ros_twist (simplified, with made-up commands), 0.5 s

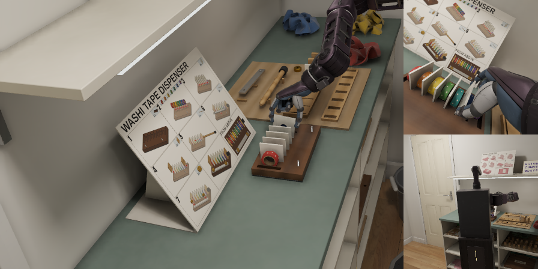R 549 -36 72, 20 25 -95, 95 -27 13, 37, tips 14 5 105, 12 73 105, 6 38 53, -8 36 47, -18 35 43. Base. Camera 530 1129 785, 18 -83 -53, -98 -12 -14

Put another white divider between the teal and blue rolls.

twist: {linear: {x: 0.009, y: 0.004, z: -0.014}, angular: {x: -0.02, y: 0.24, z: 0.00}}
gripper: {position: 0.022}
thumb: {thumb_x: -0.003, thumb_y: 0.000, thumb_z: 0.000}
index: {index_x: 0.000, index_y: 0.000, index_z: 0.000}
middle: {middle_x: 0.000, middle_y: 0.000, middle_z: 0.000}
ring: {ring_x: 0.000, ring_y: 0.000, ring_z: 0.000}
little: {little_x: 0.000, little_y: 0.000, little_z: 0.000}
cmd_vel: {linear: {x: 0.000, y: 0.000}, angular: {z: 0.000}}
